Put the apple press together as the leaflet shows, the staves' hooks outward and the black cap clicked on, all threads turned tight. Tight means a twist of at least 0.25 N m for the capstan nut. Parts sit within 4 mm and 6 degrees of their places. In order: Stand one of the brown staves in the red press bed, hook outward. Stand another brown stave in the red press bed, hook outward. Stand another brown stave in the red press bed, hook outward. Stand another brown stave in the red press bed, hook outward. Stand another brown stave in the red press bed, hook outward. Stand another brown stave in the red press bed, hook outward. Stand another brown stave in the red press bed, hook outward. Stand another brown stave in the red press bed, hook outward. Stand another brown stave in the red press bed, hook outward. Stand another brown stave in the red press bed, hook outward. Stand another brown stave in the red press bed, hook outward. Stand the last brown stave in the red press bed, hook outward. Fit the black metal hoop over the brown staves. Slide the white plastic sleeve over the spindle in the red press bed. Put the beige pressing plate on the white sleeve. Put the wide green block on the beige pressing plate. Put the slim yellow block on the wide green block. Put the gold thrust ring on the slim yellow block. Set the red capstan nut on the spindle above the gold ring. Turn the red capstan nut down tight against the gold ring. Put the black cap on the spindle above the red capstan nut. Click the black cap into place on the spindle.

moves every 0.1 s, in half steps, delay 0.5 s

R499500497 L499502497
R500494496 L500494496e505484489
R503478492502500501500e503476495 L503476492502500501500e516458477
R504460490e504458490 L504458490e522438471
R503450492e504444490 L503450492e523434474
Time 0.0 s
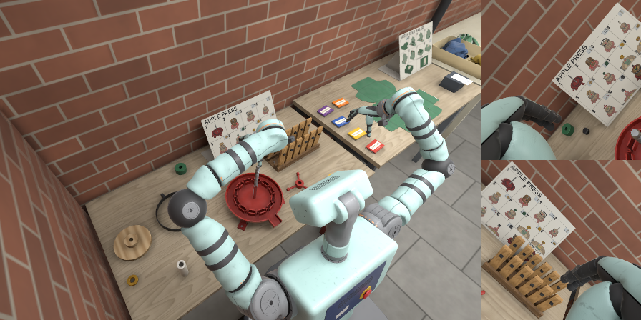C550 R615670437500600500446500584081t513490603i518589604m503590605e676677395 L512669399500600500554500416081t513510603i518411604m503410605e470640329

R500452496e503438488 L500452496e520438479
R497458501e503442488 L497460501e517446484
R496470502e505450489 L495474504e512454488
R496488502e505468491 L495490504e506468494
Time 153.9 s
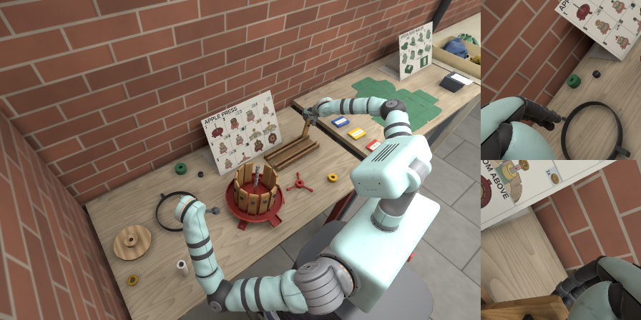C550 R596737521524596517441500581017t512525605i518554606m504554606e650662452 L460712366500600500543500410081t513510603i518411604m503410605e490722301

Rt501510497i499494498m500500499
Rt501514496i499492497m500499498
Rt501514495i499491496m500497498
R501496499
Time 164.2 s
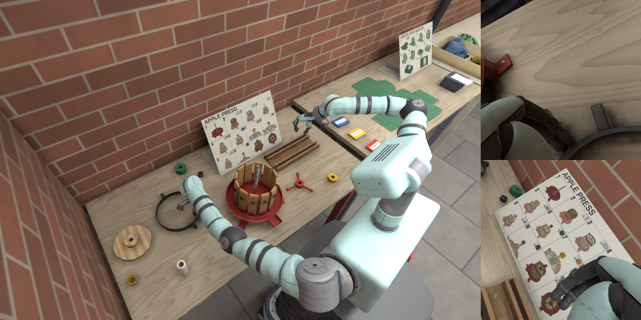C550 R574712475500600499413500549025t513521605i518558606m504559605e665657446 L459768394460591510412459523019t513476604i518445605m504445606e499711341

Lt500496500i500504500m500505500
Lt500496500i500504500m500500499
Lt500496500i500504500m500499499
Lt500501500i500504500
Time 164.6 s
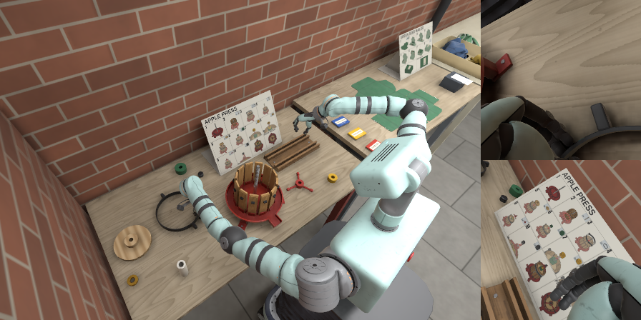C550 R574712475500600499413500549025t513521605i518558606m504559605e665657446 L459768394460591510412459523010t513473604i518449605m504452605e499711341

Li500505500
Lt501489496i500506497m500503499
Lt503473487i499516491m500509496
Lt506462476i498524484m501513493
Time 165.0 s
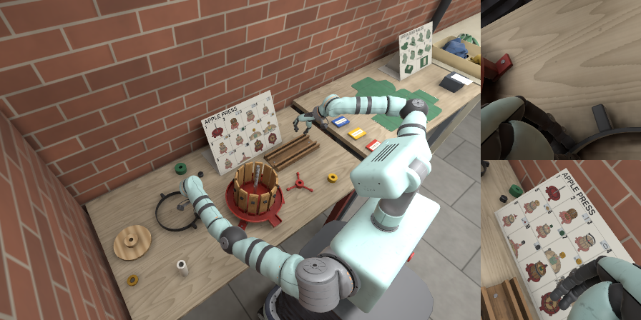C550 R574712475500600499413500549025t513521605i518558606m504559605e665657446 L459768394460591510412459523003t513469604i518454605m504453605e499711341

Lt506462475i498525484m501513493
L501498499i499523485
L503480500
L506458500501504501500
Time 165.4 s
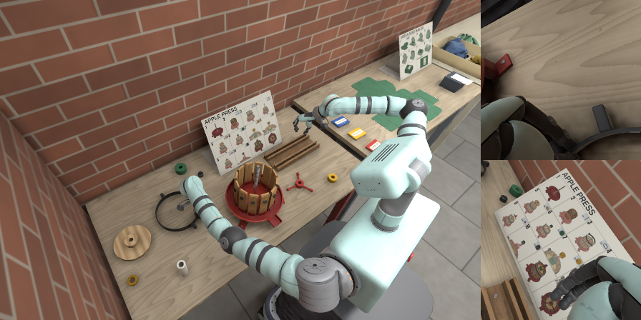C550 R574712475500600499413500549025t513521605i518558606m504559605e665657446 L459768394460591510412459523000t513467604i517456605m503455604e499711341

L516436501501512501500m501513492
L526422504500520503500
L530410506500530503500e481484488
L533406505500538503500e461458481
L533408505501542501500e452436478
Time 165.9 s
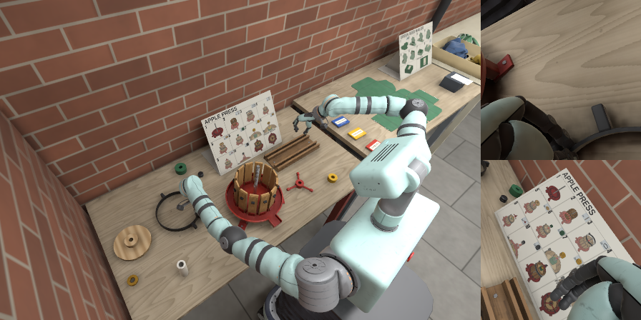C550 R574712475500600499413500549025t513521605i518558606m504559605e665657446 L459765394461592510412460524000t512467604i517457604m503454604e498711340

L531412501501544501500e454424482
L531414498501544501500e460416485
L531416498500544500500e468410490
L532418497500546500500e476410491
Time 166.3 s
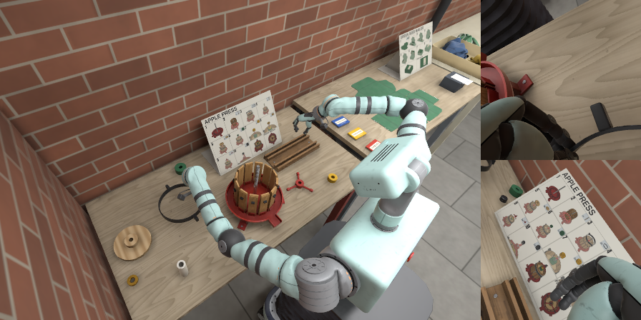C550 R574712475500600499413500549025t513521605i518558606m504559605e665657446 L465748396463591517417460539000t513467604i518457604m504454605e494708336

L537422495501546501500t507462474i498522486m500515491e482412490
L539422492501544501500e488410489
L542420489503544500500e494410489
L545424486501544499500e499414486
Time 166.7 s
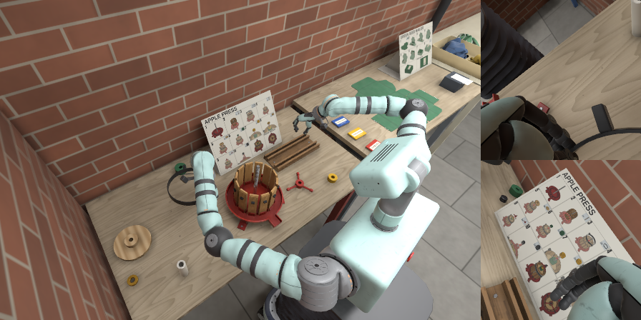C550 R574712475500600499413500549025t513521605i518558606m504559605e665657446 L472729397471591528435459564000t512467604i518457604m504453605e485690333

L546426485503544500500e505412488
L549430485503544500500e509418487
L549432485503546500500e512428489
Re499502501 L549440488503546500500e517434491
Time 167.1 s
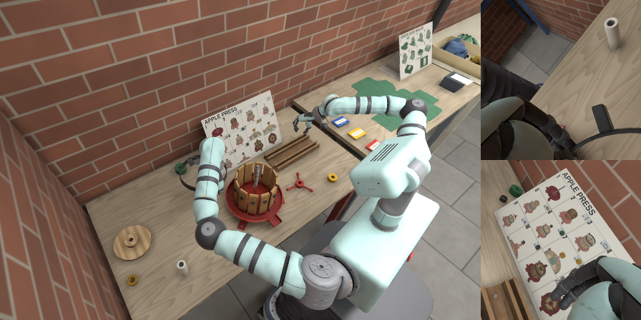C550 R574712475500600499413500549025t513521605i518558606m504559605e665657446 L480712397482592536460460582000t512467604i518457604m504454605e482671330

L549448488503544500500e522426490
Re497492500 L550462489501544499500e522438490
L549478491501544499500e515462495
L546500493503542500500
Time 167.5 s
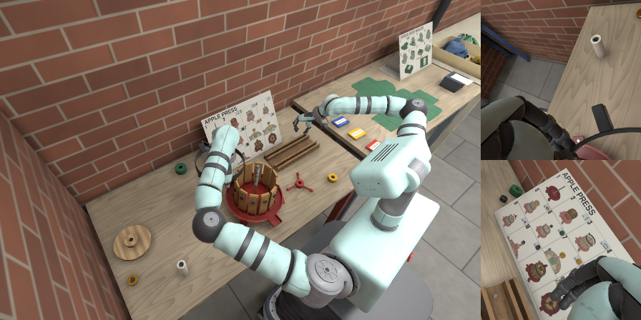C550 R574712475500600499413500549025t513521605i518558606m504559605e665657446 L491697394495592540489460591000t513467604i518457604m504454605e484654328

L541518497503536500500
L527526497501522499500
L514524496503510497500i498521487m500516490
L506514497504504498500
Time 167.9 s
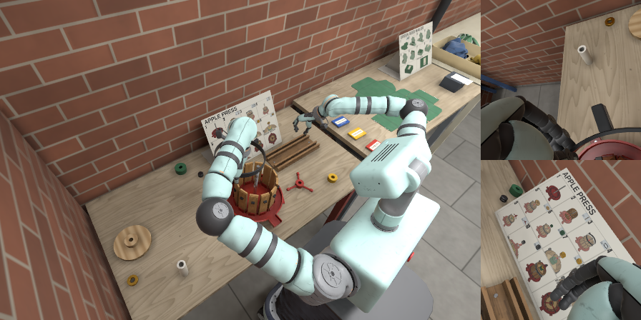C550 R574712475500600499413500549025t513521605i518558606m504559605e665656446 L502687392509592539520460590000t513467604i518457604m504454605e488642326

hold
hold
hold
R489498479499508501500t500498500i500501500m500501500 L506524503505498494500
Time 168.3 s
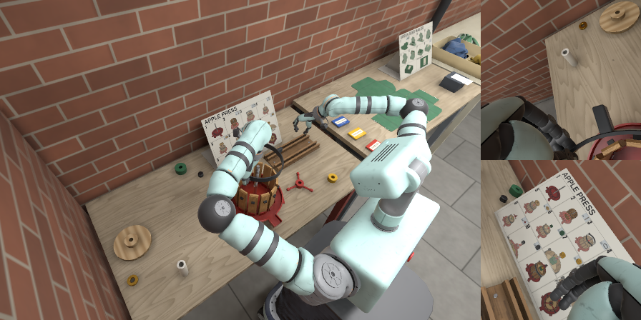C550 R574712475500600499413500549025t513521605i518558606m504559605e665656446 L510691392517592535539461583000t512467604i518457604m504453605e487645328

R474494457493514505500 L512550505507496493500
R460490434490518508500 L512564505507496493500
R449486416489522509500 L509566502505498494500
R441486404486526509500 L506556500504498496500
